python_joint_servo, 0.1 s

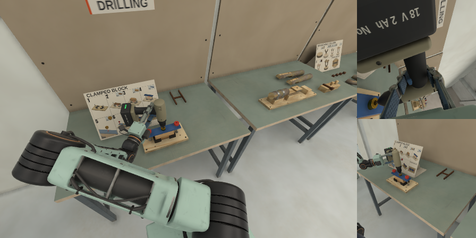R joints -58 70 -31 110 89 -69 93, 593 22 243, 74 -66 14, -15 4 99, 53. Torso joints 421. Base. Head -21 46. Camera -7 107 779, 65 -25 -72, -36 -93 0
arm.servo_j([-1.006, 1.229, -0.537, 1.924, 1.545, -1.203, 1.618])
arm.gripper.move(0.053)
torso.move(0.421)
base.move(0.000, 0.000, 0.000)
head.move(-0.372, 0.801)

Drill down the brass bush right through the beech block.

arm.servo_j([-0.996, 1.240, -0.527, 1.919, 1.553, -1.186, 1.632])
arm.gripper.move(0.024)
